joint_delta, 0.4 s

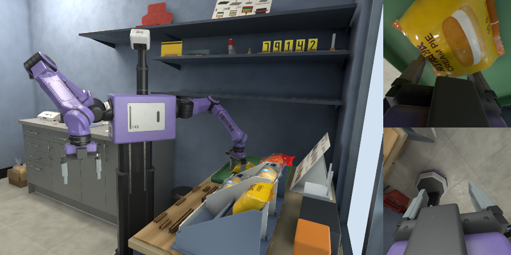R joints 160 44 6 119 -38 -65 46, 432 -330 1030, 0 1 -100, 0 -100 -1, 94. L joints 78 121 69 120 -82 -70 107, 228 535 859, -1 1 -100, 100 -6 -1, 94. Torso joints 811. Base. Camera 1302 -370 1359, -87 47 -17, 47 88 3

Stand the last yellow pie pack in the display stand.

R497496505499503499503500 L504498490491499515485481 B500500500
